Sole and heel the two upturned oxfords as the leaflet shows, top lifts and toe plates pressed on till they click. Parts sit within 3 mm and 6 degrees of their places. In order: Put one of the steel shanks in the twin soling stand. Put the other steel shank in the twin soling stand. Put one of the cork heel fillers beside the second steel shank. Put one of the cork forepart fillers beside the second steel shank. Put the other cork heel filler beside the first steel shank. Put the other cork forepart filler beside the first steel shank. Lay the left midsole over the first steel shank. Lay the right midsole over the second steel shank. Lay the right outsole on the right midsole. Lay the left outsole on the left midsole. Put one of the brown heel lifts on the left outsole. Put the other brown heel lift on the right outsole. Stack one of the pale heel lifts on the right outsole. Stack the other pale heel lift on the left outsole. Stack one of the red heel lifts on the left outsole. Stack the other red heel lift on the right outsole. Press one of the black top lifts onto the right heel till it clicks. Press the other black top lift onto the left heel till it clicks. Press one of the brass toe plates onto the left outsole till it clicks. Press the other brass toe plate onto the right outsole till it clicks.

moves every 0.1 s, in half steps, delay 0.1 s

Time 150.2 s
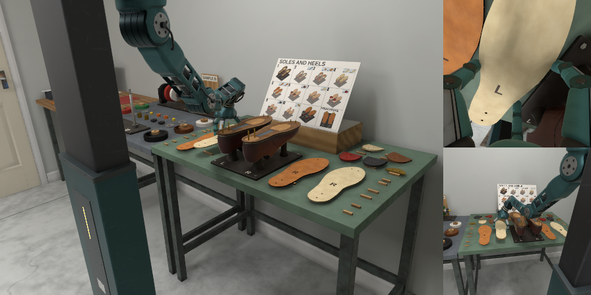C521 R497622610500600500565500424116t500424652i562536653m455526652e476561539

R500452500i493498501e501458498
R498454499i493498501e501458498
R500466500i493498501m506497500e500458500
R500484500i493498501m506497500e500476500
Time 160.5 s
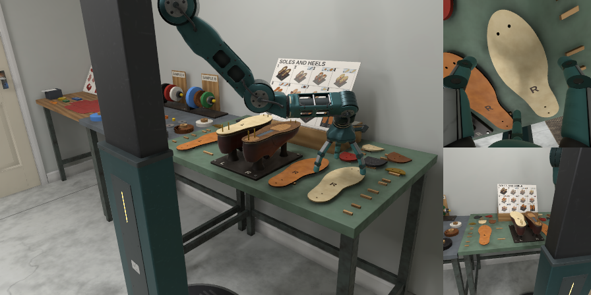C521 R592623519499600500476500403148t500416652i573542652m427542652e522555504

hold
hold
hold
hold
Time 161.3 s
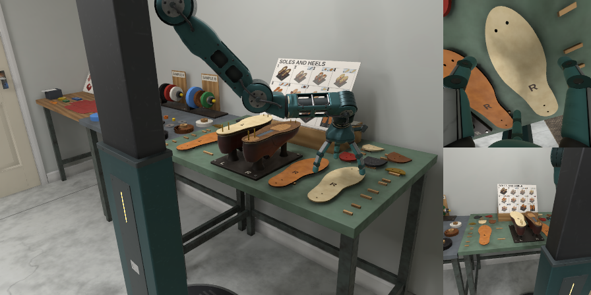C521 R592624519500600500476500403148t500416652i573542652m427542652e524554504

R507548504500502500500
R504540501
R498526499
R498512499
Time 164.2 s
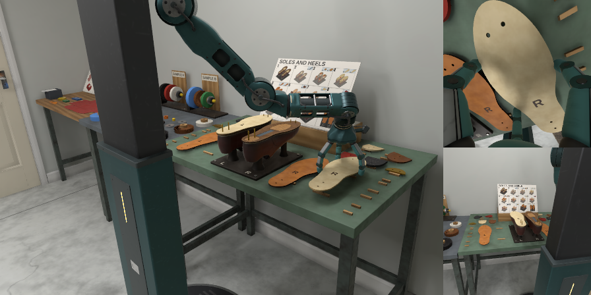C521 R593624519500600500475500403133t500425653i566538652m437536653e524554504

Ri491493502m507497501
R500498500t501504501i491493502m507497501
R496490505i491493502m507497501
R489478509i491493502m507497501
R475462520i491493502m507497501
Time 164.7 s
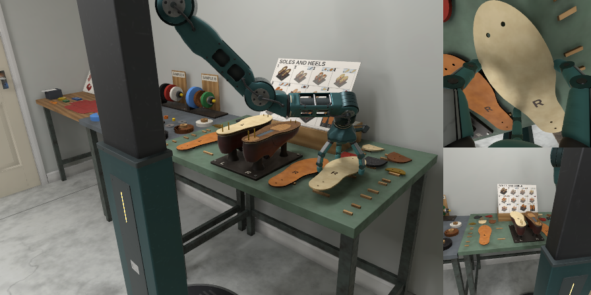C521 R593623519500600500475500403133t500425653i565538652m437537653e523554504

R463444526i491493502m507497501
R450428533498502499500t501504500i491493502m506498501
R443422535t501504500i491493502m506498501
R441422536499504502500t501504500i491493502m506498501
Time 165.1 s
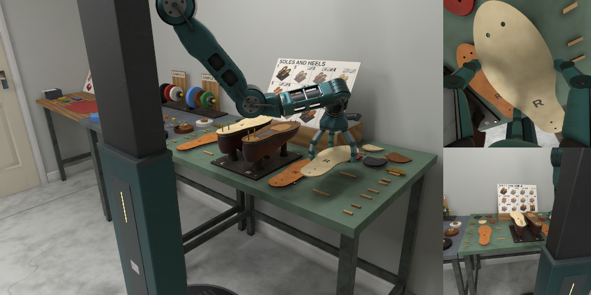C521 R586612524500600500474500403133t500425653i565538652m437537652e515560507

R439422536t501504501i491493502m506498502
R433426536499504502500t501504501i491493502m506498501
R427436534t501504501i491493502m507498501
R425456531499502502500t501504501i491493502m507498501
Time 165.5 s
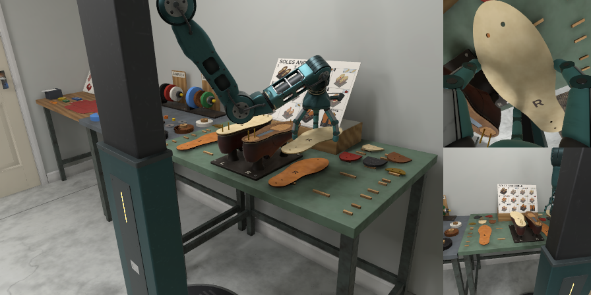C521 R570594533500600499472499404133t500425653i565538652m436537653e505566511

R429474528501502502500t501504501i491492502m506498501
R445488521t501504501i491492502m506498501
R467496511499502502500t501504501i491492502m506498501
R486500504t501504501i491492502m506498501
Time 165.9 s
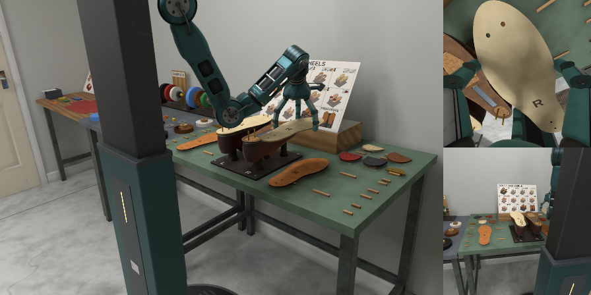C521 R557589538500600500471500404133t500425653i565538652m436537652e498569512

Rt501504501i491492502m506498501
Rt501504501i492492502m506498501
Rt501504501i492492502m506498501
R499500502t501504501i492492502m506498501
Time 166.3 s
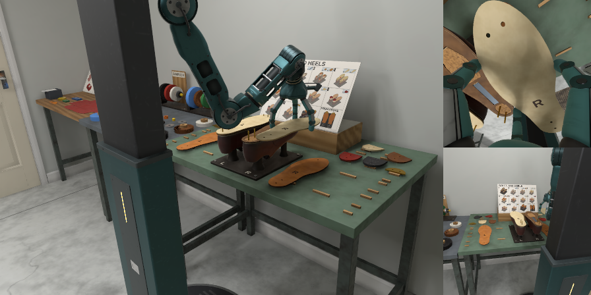C521 R556589538499600499470499405133t500425653i565538652m436537652e498569512

R496500511t501504501i492492502m506498501
R491500529t501504501i492492502m506499501
R483498555i492492502m506499501
R476500578i492492502m506499501
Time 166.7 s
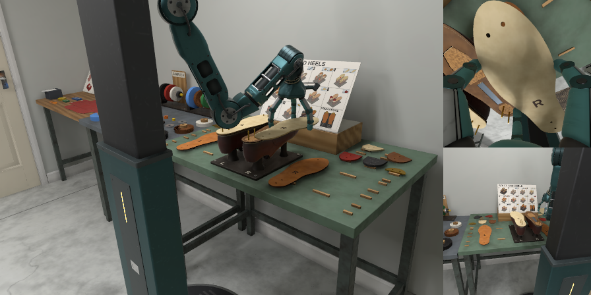C521 R554589544499600499470499405133t500425653i565538652m436537652e497569514

R471500596502500499500i492492502m506499501
R468500603i492491502m506499501
R471504594i492491502m506499501
R476506576i492491502m506499501
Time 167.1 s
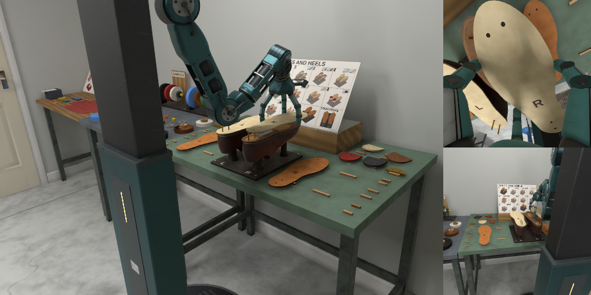C521 R548589565500600500470500405133t500425653i565538652m436537652e495569522

R485510550i492491502m506499501
R492510525i492491502m506499501
R498508508i492491502m507499501
Ri492491502m507499501
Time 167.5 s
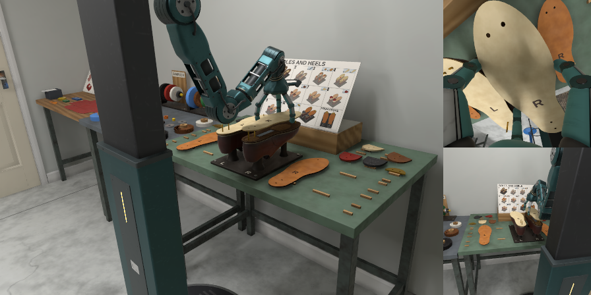C521 R546591572500600500470500405133t500425653i565538652m436537652e494569524

Ri492491502m507499501
R500498500i492491502m507499501
Ri492491502m507499501
R500504500i492491502m507499501
R500508500i492491502m507499501
R500512500i492491502m507499501
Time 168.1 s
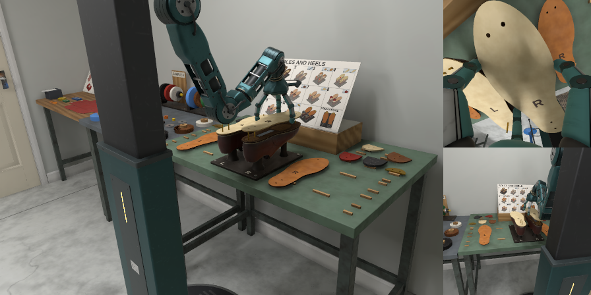C521 R546592572500600501470501405133t500425653i565538652m436537652e494569524

R500516500i492491502m507499501
R500526500t501504500i492491502m507499501
R500534500t501504500i492491502m507499501
R500532500t501504500i492491502m507499501
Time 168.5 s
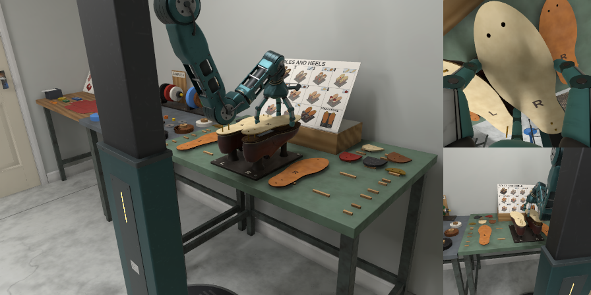C521 R546597572499600500470500405133t500426653i565538652m436537652e492570522

R500524500t501504501i492491502m507499502
R500512500t501504501i492491502m507500501
Rt501503501i492491502m507500501
Rt501504501i492491502m507500501
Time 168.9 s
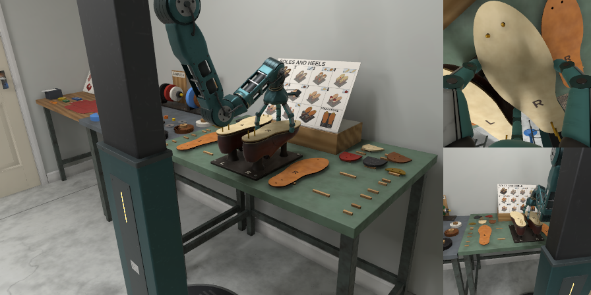C521 R546601572500600501470500405133t500426653i565538652m436537652e491570522

Rt501504501i492491502m507500501
Rt501503501i494494502m505500501
Rt500501500i498498500m502500500
Rt500499500i501500500m499500500
Rt500498500i501501500m499501500
Rt500498500i501501500m498501500
Rt500497500i502501500m498501500
Rt500495500i504502500m494504500
Rt500493500i505503501m493504501
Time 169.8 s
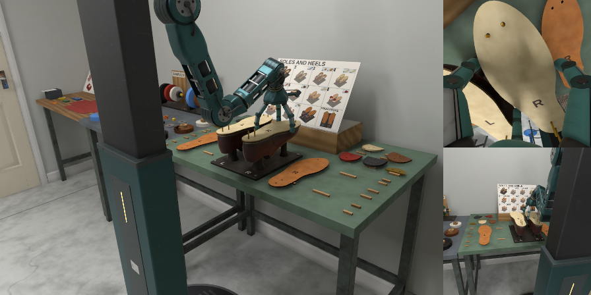C521 R546601572500600501470500405139t500422653i568539652m434538652e491570522

R500500500
Rm498501500
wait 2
R500498500
R500488500
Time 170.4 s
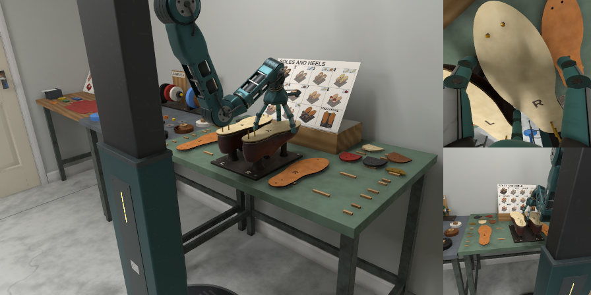C521 R546601572500600501470500405148t500415653i573542653m427542652e491570522

R502474499
R512456489
R526448477500502500500
R546462458
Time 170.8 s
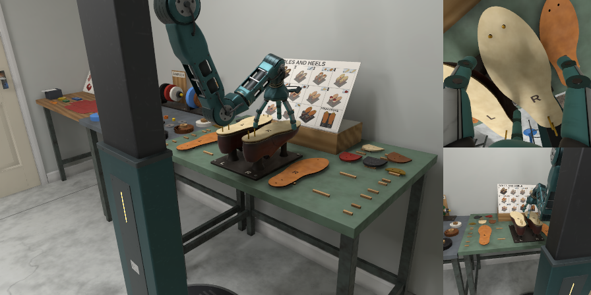C521 R548594571500600501470501405148t500415653i573542653m427542652e495569523

R561482439
R567496424
R566500420498502499500
R556502427
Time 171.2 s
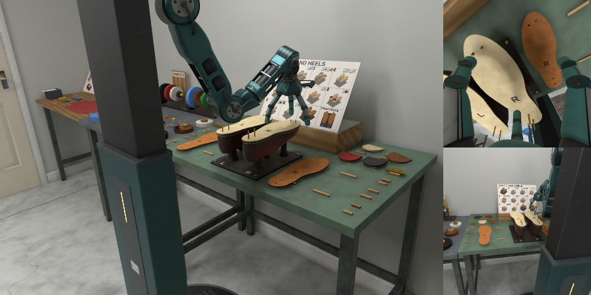C521 R558591559500600501469501405148t500415653i573542653m427542652e501567520

R544508438
R527532460
R512560481
R502588494
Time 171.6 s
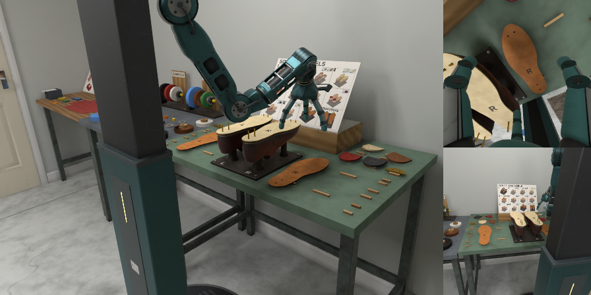C521 R568595546500600500468500405148t500415653i573542653m427542652e504566515

R500600500500502500500
R498598499
R498586499
R500562500
